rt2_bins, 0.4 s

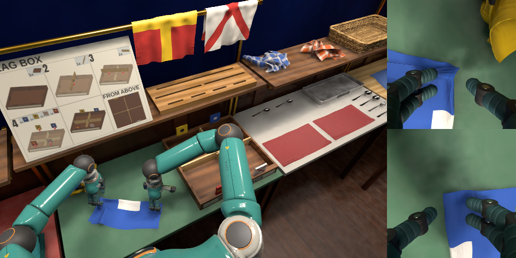R 434 -137 823, 0 0 -100, -83 56 0, 35, tips 0 -27 145, 12 26 146, -12 25 146. L 572 71 824, 2 0 -100, 84 -55 2, 35, tips 0 27 145, 12 -25 147, -12 -25 147. Base. Camera -85 -11 1795, 61 -35 -71, -48 -88 2

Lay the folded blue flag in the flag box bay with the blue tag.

0 133 130 147 128 128 168 182 128 128 128 128 128 128 128 128 128 96 140 147 127 129 167 183 128 128 128 128 128 128 128 128 128 128 128 128
